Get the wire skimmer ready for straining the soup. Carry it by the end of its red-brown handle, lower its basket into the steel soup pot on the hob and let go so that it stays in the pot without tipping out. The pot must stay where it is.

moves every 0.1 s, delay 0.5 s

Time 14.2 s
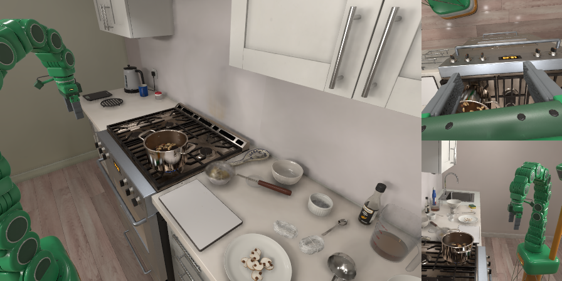C531 R360603472500600499431500572094e357529404

hold
R506501499500498500500
R515502497499496499500
R526504494498493498500
R537506492497491498500
R544508491497489498500
R550509491497487497500
R552509490496486496500
R553509489496486496500
R553509490496486496500
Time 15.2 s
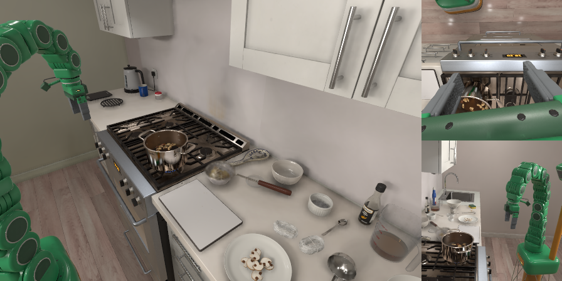C531 R371605469502600497424503565094e363529404

R554510490496486496500
R554510490496485496500
R553509489496486496460
R553509490496486496460
R554510491496486496460
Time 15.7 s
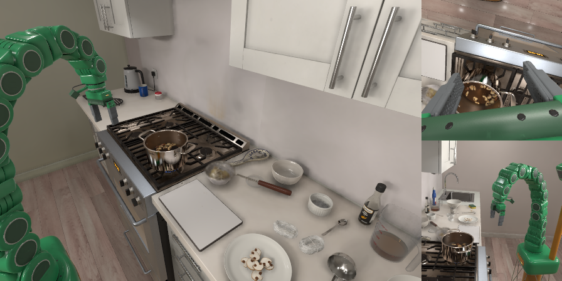C531 R399610464508599491410511543094e377532404

R554511491497486496460
R553511491497486496500e528511498
R553510491496486496500
R553510491496485496500
R554510490496485496500
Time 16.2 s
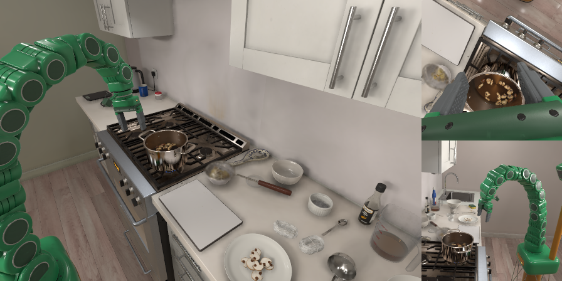C531 R429615458517598487403519516062e391536405

R554510491497486496500
R554510492497486496500
R553511491496486496500
R553512491496486496500
R553512492497485496500
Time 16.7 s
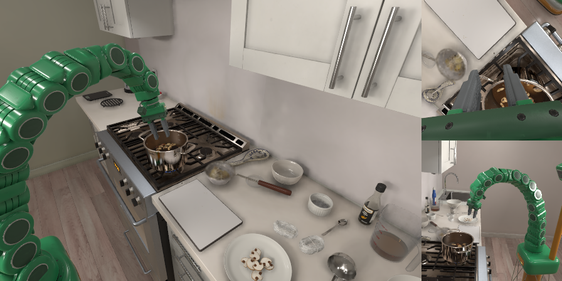C531 R458622453525596486404523487037e407543405

R553511493497485496500
R553512492496486496500
R553513492497486496500
R553513493497485495500
R552512493497485495500
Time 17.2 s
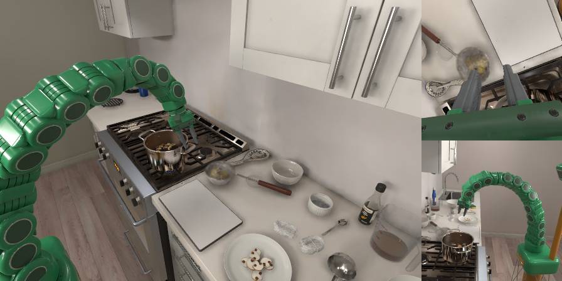C531 R487628448534593488412527461037e421551405

R553513493497486496500
R553514493496486496500
R552515494496485496500
R551516494497486496500
R550516494497486495500
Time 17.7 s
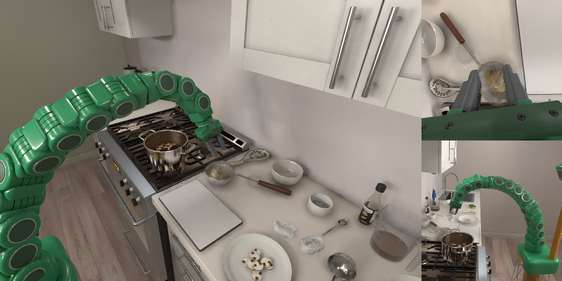C531 R516635444542591492428528437037e436561406

R548517495497486495500
R546517496497487496500
R537516498497490497500
R525512498498493497500e515521504
R513506500500495498500
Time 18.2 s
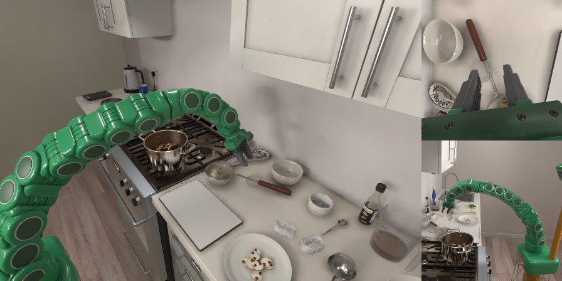C531 R544644440547588498449526418037e452576410

R505502502
hold
R500500501
hold
R502503500500500500497
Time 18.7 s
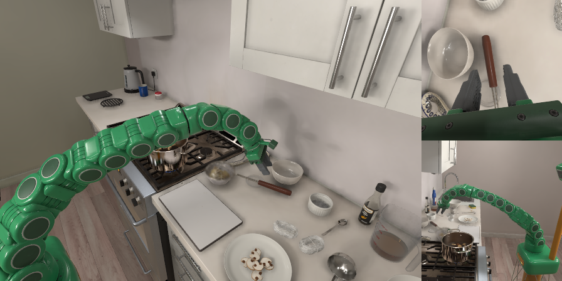C531 R561651438551586503464524410037e463589413

R506508501
R512516501499500499500
R519525501499501498500
R525532502498501497500
R528537502497501496500
R528536501497501495500e518546513
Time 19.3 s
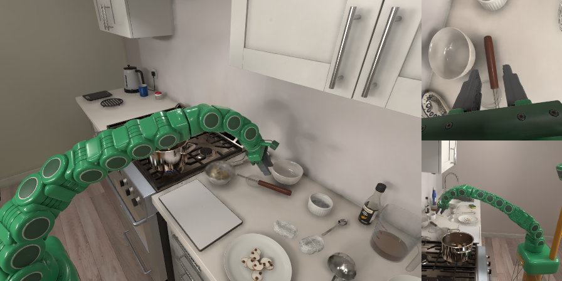C531 R562652438551586503465524410034e464591413

R528534500498501496500e518548510
R525529500499500497500e519543505
R521522500
R515517499
R509510500
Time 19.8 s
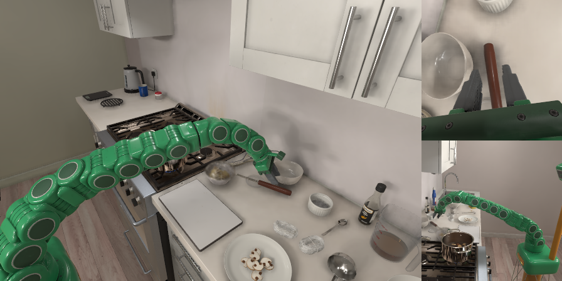C531 R574668439555584499464522409034e473611420

R505507499
hold
hold
R500499501500500500497
R500500500500500500496
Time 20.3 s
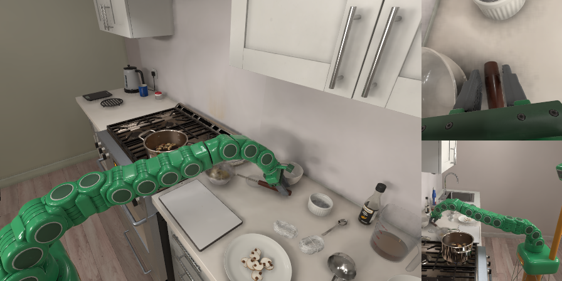C531 R585680439557582497465522409034e481627421

R500499500500500500497
hold
R500499500500500500497
hold
hold
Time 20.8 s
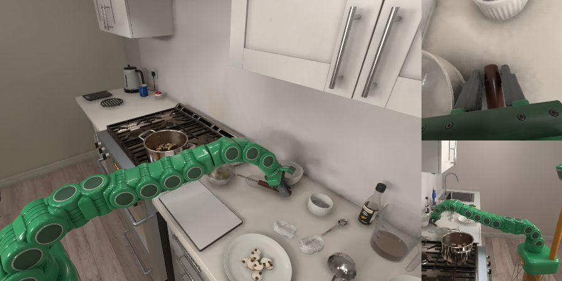C531 R586683439557582497465522409030e482630421

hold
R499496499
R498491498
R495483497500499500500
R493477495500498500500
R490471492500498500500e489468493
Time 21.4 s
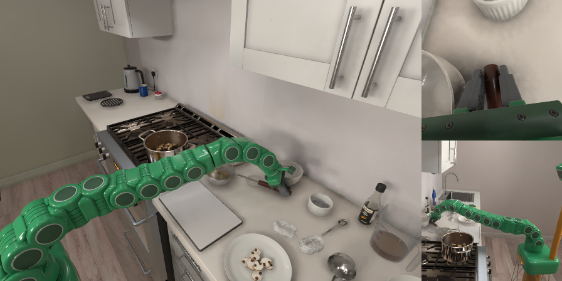C531 R586682439557582497464522409026e482630421

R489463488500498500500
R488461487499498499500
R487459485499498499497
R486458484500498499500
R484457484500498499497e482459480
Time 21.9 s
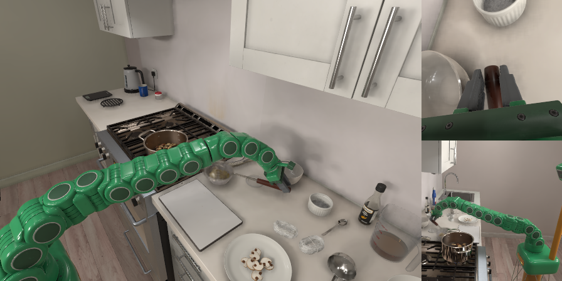C531 R583672436558581499467522408027e478618419

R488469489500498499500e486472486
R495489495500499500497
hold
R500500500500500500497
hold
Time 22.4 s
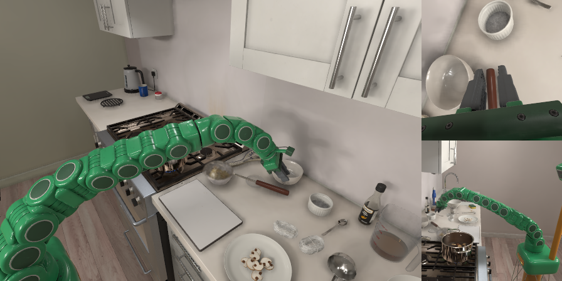C531 R576649428560580501472523407019e469594409

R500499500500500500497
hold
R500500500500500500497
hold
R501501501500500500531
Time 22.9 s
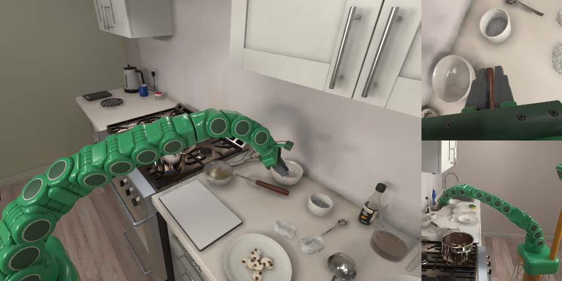C531 R574646427560580502473523407013e468591407

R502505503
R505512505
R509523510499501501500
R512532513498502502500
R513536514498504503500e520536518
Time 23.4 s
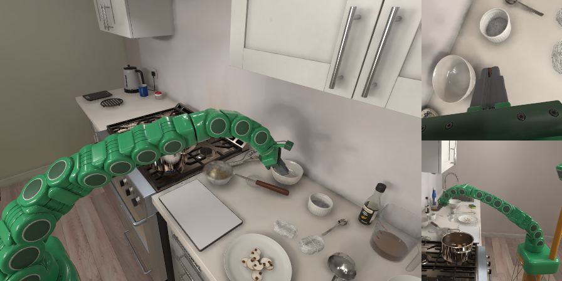C531 R575646427560580502473523407004e468591408

R512536514498504504500e523533513
R509540512497503504500e520538512
R508540510498503502500e515539510
R506534508e511526504
R504528506500500500500e507516500
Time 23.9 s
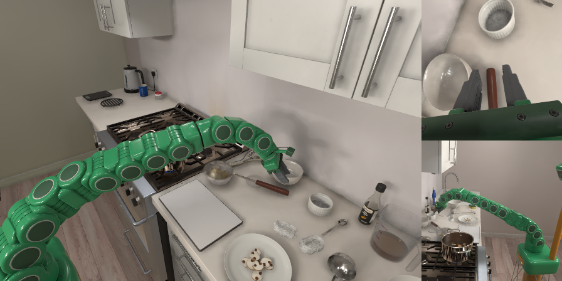C531 R580659433558582498469520407034e475605415

R502518504
R501511502
R500505500
hold
R500500500
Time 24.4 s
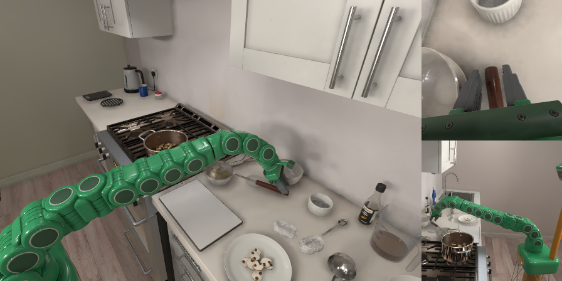C531 R583679438554584493464515408034e483622420

R500500500
R500500499500500501497
hold
R500500500500500500497
hold
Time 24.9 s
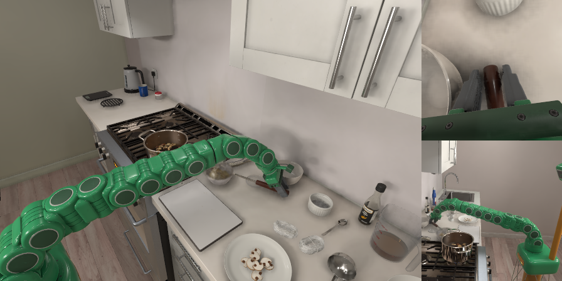C531 R584683439555584493464516408034e483623420

R500499500500500500497
hold
R500499500500500500497
hold
hold
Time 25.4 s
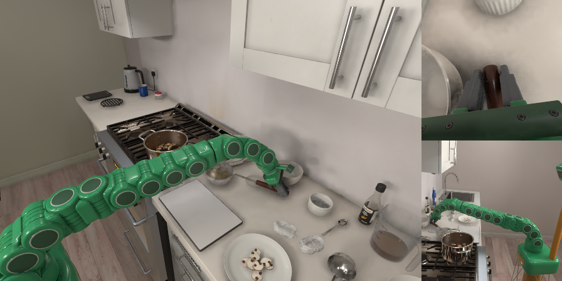C531 R584683439554584493464515408028e484624420

R500500500500500500496
R500500500500500500508
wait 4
R499496499
R499491498
R497483496500499500500
R495476493
R493469490500499501500
R492463488500499500500
R490459487500498500500
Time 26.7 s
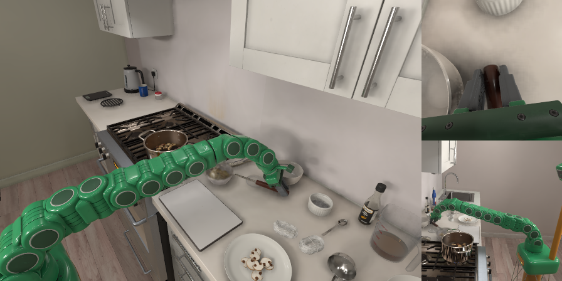C531 R584682438555584493465516408026e483622419

R489459486500498500500
R487454485501498499500
R484457485500498499500
R482453485501499498500
R479456486501499498500
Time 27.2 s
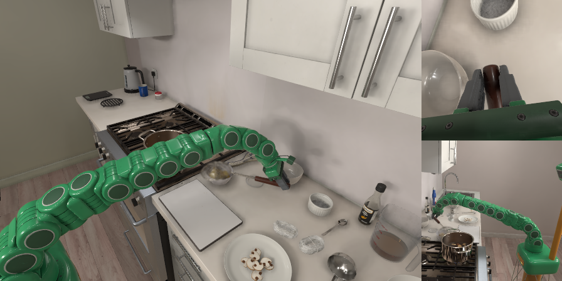C531 R580666434555583494467516407026e478603413

R477454488501498497500
R475455491501498497500
R473455496501499497500
R471455500500499496500
R469456503499499495500
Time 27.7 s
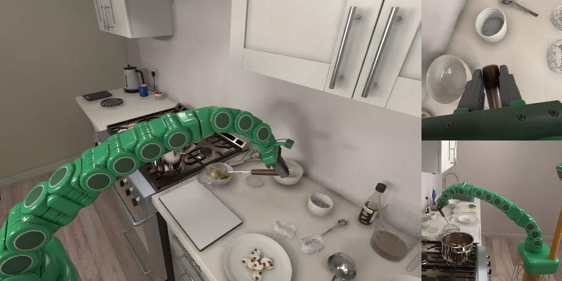C531 R572641425559581497471518406026e467579402

R467460505498500495500
R466460509497500495500
R464463511497500494500
R463465514496500492500
R462466516495501491500
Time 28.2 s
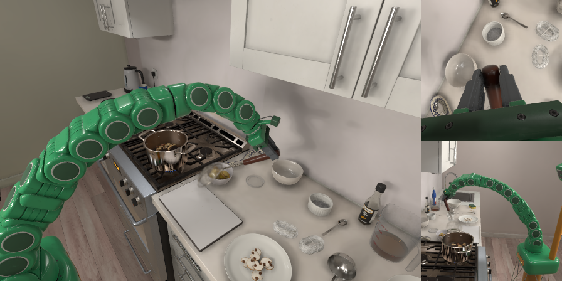C531 R557616423566575500476521405026e448558396

R461470518494501490500
R460472520493501488500
R459477522492500487500
R458478524492499488500
R458479525493497489500
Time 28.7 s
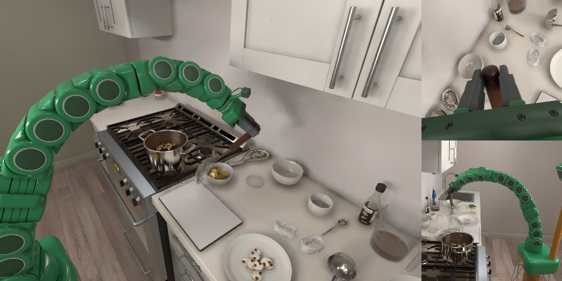C531 R538596428576565495479517404026e423545401

R458479524494496489500
R460473522494496489500
R464466520495495490500
R469458516497494491500
R474454513498494492500
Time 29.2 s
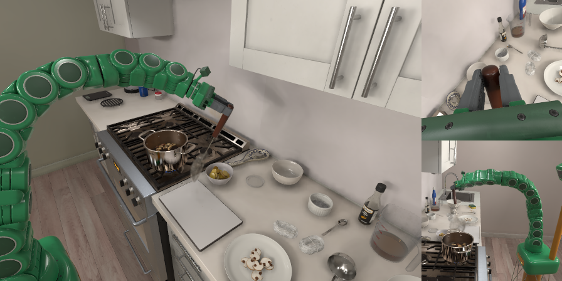C531 R515582440589544488482508402026e393546415

R476455515499494495500
R474458520499493497500
R471466527500493499500
R467477532500493500500
R464486536500493499500
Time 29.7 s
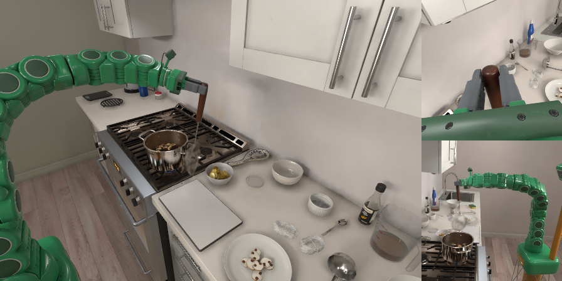C531 R495563450597524494493501400026e371545417

R463491539500493499500
R464497539500493500500
R464502538500494500500
R464504538500495500500
R466505537500496500500
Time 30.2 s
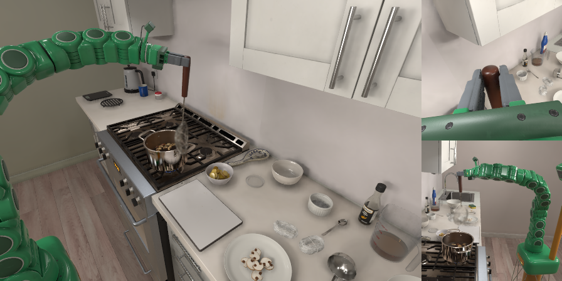C531 R479545465598521506506500400026e362539415

R471505530500497500500
R478504523500498500500
R485502516
R489501511500499500500
R494501506
